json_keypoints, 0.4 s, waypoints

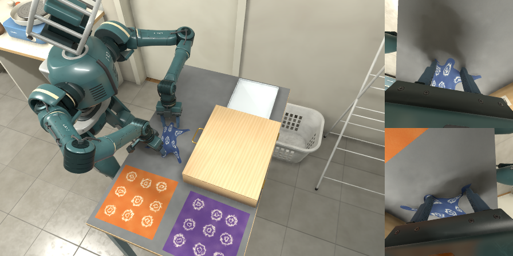R 353 -82 15, 5 20 -98, -97 23 0, 80. L 360 66 15, 6 -18 -98, 96 27 1, 57. Base. Camera 827 -661 1091, -27 55 -79, 92 38 -5
{"right": {"points": [346.8, -106.4, 132.1, 401.3, -94.0, 14.8, 304.4, -70.8, 14.6]}, "left": {"points": [353.0, 87.2, 132.7, 396.7, 75.9, 15.1, 322.7, 55.5, 14.6]}, "base": [0.0, 0.0, 0.000]}

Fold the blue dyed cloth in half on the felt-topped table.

{"right": {"points": [342.8, -118.9, 115.8, 397.7, -103.4, -2.3, 292.2, -91.6, -2.1]}, "left": {"points": [339.6, 91.0, 115.3, 388.4, 79.5, -3.2, 297.3, 64.0, -3.1]}, "base": [0.0, -0.1, 0.000]}
